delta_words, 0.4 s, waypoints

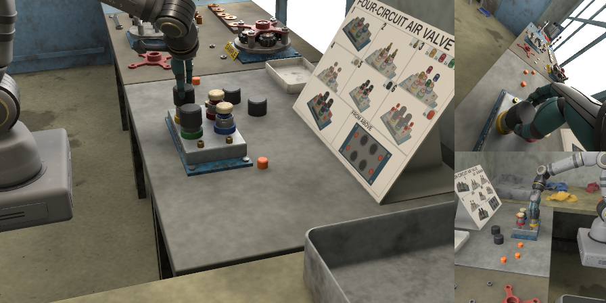R -104 445 1078, -1 100 0, 8 0 100, 40, tips 12 13 104, 20 65 105, 5 65 105. Base. Camera 562, -1 49 87, 100 2 0

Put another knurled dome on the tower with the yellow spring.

R down 12 near 1 close 15t501514498i499493499m500493499 B500500500
